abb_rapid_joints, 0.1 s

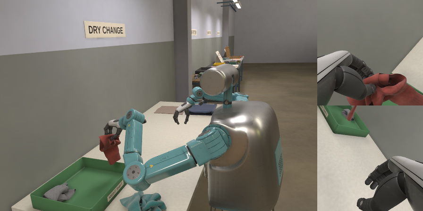R joints 72 79 -50 119 90 -64 2, 476 -312 1003, 4 3 -100, 81 58 5, 32, tips 16 23 124, 21 70 125, 4 71 126. L joints 70 35 -39 112 28 -85 42, 624 190 1060, 40 -2 -91, -91 6 -40, 6, tips 10 -45 122, 22 -64 125, 5 -68 125. Torso joints 248. Base. Camera -203 1063 1539, 51 -82 -26, -86 -51 -5
T_ROB_R: MoveAbsJ [72.3,79.4,-49.8,118.5,90.4,-63.6,2.4], vmax, fine, tool0;
T_ROB_R: g_MoveTo 32.4;
T_ROB_R: Set_thumb [15.5,23.1,124.1];
T_ROB_R: Set_index [20.9,70.1,125.3];
T_ROB_R: Set_middle [3.8,70.9,125.8];
T_ROB_L: MoveAbsJ [69.6,35.0,-39.2,112.1,27.5,-85.4,42.2], vmax, fine, tool0;
T_ROB_L: g_MoveTo 6.1;
T_ROB_L: Set_thumb [10.5,-45.0,122.2];
T_ROB_L: Set_index [21.7,-64.4,124.7];
T_ROB_L: Set_middle [4.8,-67.9,125.2];
Set_torso [247.9];
Set_base [0.0,0.0,0.0];

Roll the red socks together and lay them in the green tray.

T_ROB_R: g_MoveTo 32.7;
T_ROB_R: Set_thumb [15.4,23.2,124.1];
T_ROB_R: Set_index [21.0,70.8,125.3];
T_ROB_R: Set_middle [3.8,70.8,125.8];
T_ROB_L: MoveAbsJ [68.8,34.3,-40.1,107.8,22.7,-83.6,43.9], vmax, fine, tool0;
T_ROB_L: g_MoveTo 0.0;
T_ROB_L: Set_thumb [18.0,-66.7,111.4];
T_ROB_L: Set_index [20.1,-49.9,119.6];
T_ROB_L: Set_middle [4.0,-59.3,121.7];
